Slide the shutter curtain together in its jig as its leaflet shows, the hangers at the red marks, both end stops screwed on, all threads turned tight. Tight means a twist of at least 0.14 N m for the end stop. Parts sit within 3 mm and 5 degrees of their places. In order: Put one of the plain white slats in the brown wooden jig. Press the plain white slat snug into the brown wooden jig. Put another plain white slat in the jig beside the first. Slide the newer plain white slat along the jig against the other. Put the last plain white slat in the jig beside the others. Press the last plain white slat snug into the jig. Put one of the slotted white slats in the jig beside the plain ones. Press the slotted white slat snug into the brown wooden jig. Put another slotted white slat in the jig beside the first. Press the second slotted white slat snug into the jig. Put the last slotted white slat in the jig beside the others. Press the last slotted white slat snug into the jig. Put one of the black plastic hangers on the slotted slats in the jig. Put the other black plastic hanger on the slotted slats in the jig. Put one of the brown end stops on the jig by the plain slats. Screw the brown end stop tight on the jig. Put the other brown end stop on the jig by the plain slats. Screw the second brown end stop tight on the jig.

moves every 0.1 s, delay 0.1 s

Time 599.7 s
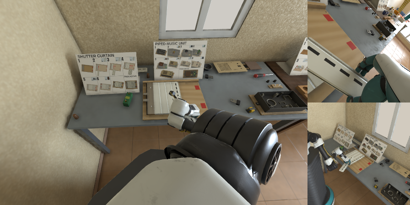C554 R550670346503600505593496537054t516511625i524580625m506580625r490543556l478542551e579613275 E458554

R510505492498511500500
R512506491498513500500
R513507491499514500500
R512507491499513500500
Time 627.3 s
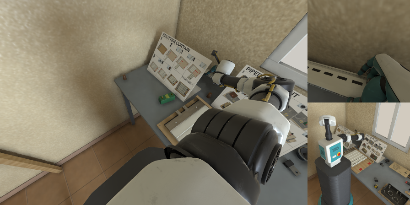C555 R597650421470586540580500560036t515509624i514577625m507545563r490542556l478541551e588577311 E458554

R499478497e498488498
R499477497e498486498
R498477497e498486498
R498479497e497489498
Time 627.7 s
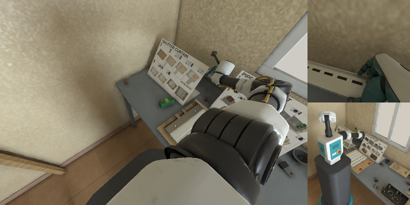C555 R597651422470586540580500559036t515509624i514577625m507545563r490542556l478541551e587579312 E458554

R498485497e494496498
Re495503498
R499497497
hold
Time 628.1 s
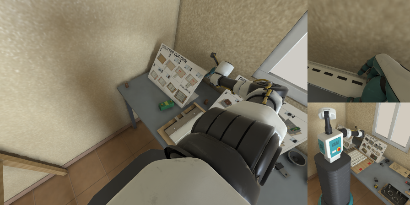C554 R596653422470587540580500560036t515509624i514577625m507545563r490542556l478541551e585582311 E458554

hold
hold
R496490502499497502500
R494485506498494504500
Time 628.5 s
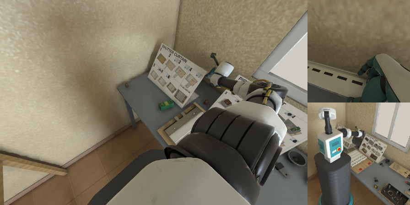C554 R596653422470587540580500559036t515509624i514577625m507545563r490542556l478541551e585582311 E458554

R493482508499494504500t501534493r500501499
R492483507499495503500
R490479509499496503500
R488474513499496503500
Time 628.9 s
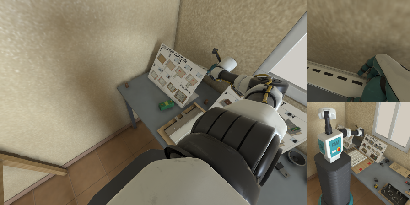C554 R594648426463585536575505565036t514510624i514577625m507545563r490543556l478541551e585578314 E458554

R485471515499496503500
R482469516499496502500
R479465518500496502500
R476462520500496502500
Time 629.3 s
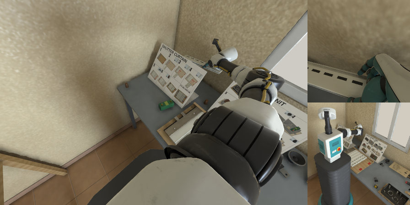C554 R589638433457584533571509570036t514510624i514577625m507545563r490543556l478541551e581577319 E458554

R472460521500496501500
R470461519500496500500
R467461518501496500500
R465461516502495500500
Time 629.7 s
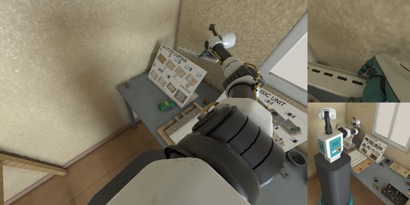C554 R577621443454584529566511574036t514510624i514577625m507545563r490543556l478541551e568579329 E458554

R463463512502495500500
R462465509502495499500
R467472505502496499500
R474479501502496499500
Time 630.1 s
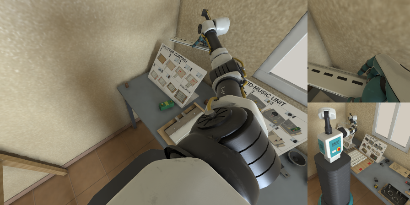C555 R564609448452583528562509578036t514510624i514577625m507545563r490543556l478541551e560578334 E458554

R478484498501496499500
R477485496501496500500
R468484493502495500500
R459483489503493499500
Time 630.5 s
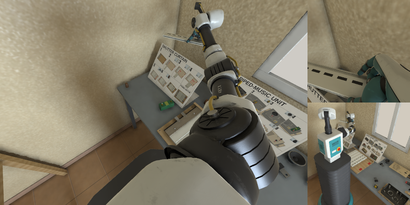C555 R552601449452583527557507582036t514510624i514577625m507545563r490543556l478541551e557579335 E458554

R453485483503492498500
R455489480503491498500
R463494481502492498500
R474496485502494499500
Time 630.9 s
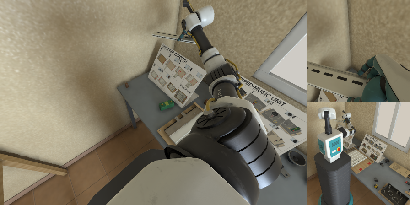C555 R536597444452584525548502587036t514510624i514577625m507545563r490543556l478541551e559583332 E458554

R486497491
hold
hold
Rt504534494
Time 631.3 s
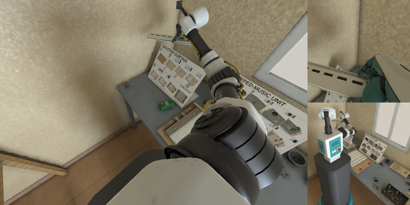C554 R529596440451584524544500590036t514510624i514577625m507545563r490543556l478541551e561584331 E458554

hold
hold
hold
R501498499
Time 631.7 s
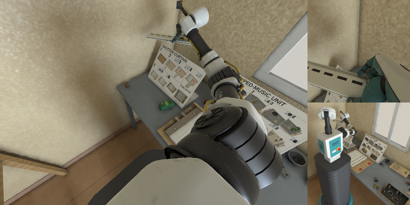C554 R529596440451584524544500590037t515509624i514577625m507545563r490543556l478541551e561584331 E458554

hold
hold
hold
B500501499
B502503493
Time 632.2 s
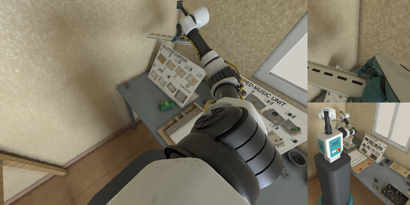C555 R530597440451584524544500590037t515509625i514577625m507545563r490543556l478541551e561584331 E458554

B504507484
B507511474
B509515465
B511518457
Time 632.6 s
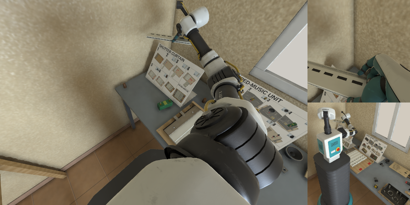C555 R529597440451584524544500590037t515509625i514577625m507545563r490543556l478541551e560584330 E458554

B513521450
B516525441
B518528434
B519530429
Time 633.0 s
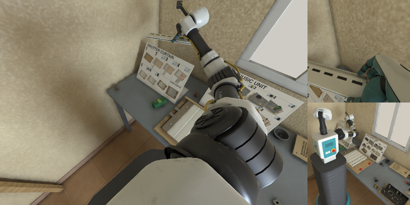C555 R529596440451584524544500590037t515509625i514577625m507545563r490543556l478541551e561584329 E458554

B521531424
B522533420
Rt502534493 B523534418
B524535415
